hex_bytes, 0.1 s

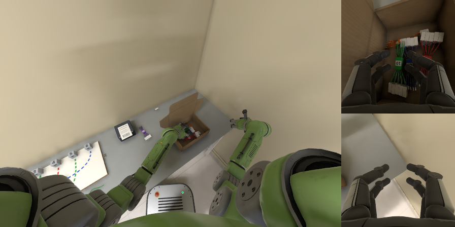R 469 676 431, 17 75 64, 97 -22 1, 37, tips 18 -27 146, 18 27 147, -18 27 147, -18 -27 146. L 103 772 420, 44 71 55, 52 29 -80, 36, tips 18 27 146, 18 -25 147, -18 -24 146, -18 24 147. Base. Head -3 53. Camera 826, 0 80 60, 100 0 0

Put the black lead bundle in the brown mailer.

800800800800800800B44800800800800800800800800800800800800800800800800800800B968007ED7FF8008167FE8008008008007EF803800800800800800
